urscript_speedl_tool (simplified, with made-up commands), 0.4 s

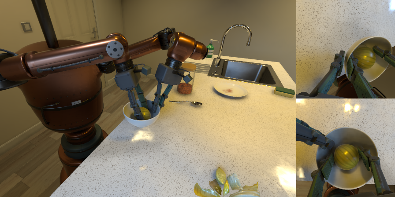R -23 370 509, 30 95 -6, -18 -1 -98, 69. L 37 378 542, -31 93 -17, -82 -36 -45, 10. Camera 496, 0 52 85, 100 0 0

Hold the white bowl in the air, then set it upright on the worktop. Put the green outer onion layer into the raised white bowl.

right: speedl(in_tool([-0.002, 0.000, 0.010, 0.00, 0.00, 0.00]), a=5)
right: rq_move(130)
left: speedl(in_tool([0.000, 0.000, 0.000, 0.00, 0.00, 0.00]), a=5)
left: rq_move(255)
